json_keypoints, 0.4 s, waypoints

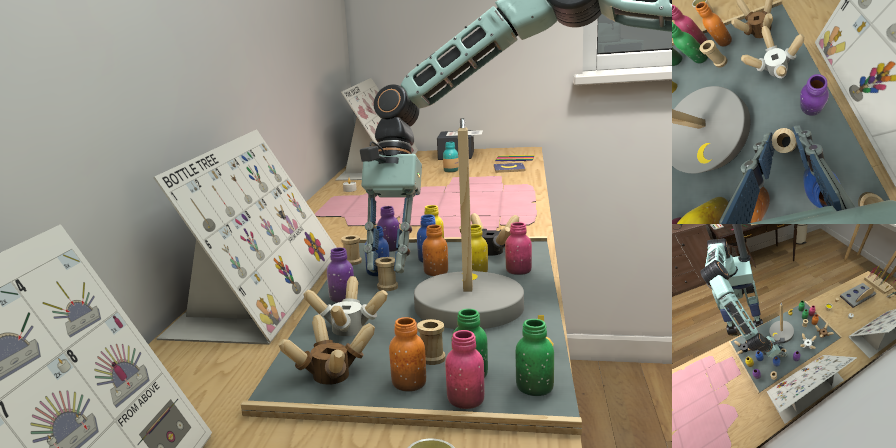R 630 250 60, -13 48 -86, 97 26 0, 34. Base. Camera 58 1218 458, 55 -79 -28, -83 -55 -8
{"arm": {"points": [646.2, 192.2, 163.6, 604.3, 243.3, 59.8, 656.6, 257.4, 59.8]}, "base": [0.0, 0.0, 0.000]}

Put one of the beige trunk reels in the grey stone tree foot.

{"arm": {"points": [597.4, 202.7, 309.2, 557.9, 253.5, 205.2, 603.0, 266.8, 205.3]}}
